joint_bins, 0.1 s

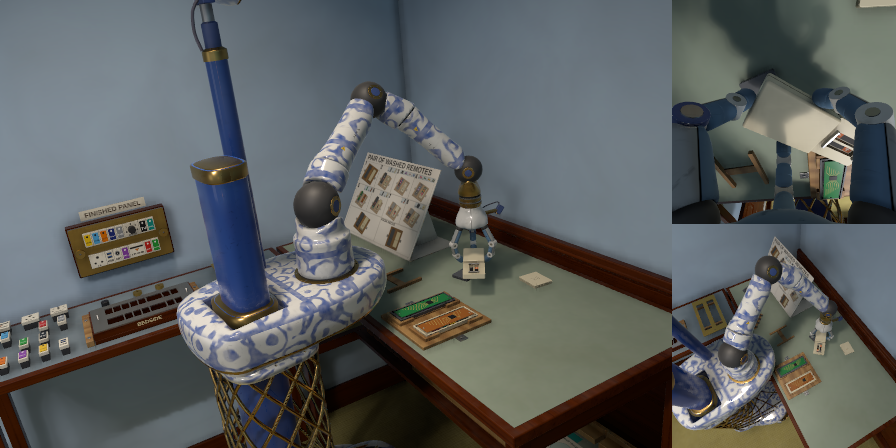R joints -27 50 -45 107 52 44 90, 514 -47 74, 2 0 -100, -71 -70 -2, 63, tips 0 -39 146, 34 20 146, -35 20 146. Torso joints 584. Base. Camera -574 -1138 760, 48 81 -34, 83 -55 -13

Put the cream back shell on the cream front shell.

132 123 124 144 136 122 128 87 128 128 128 128 128 128 128 128 128 128 128 128 128
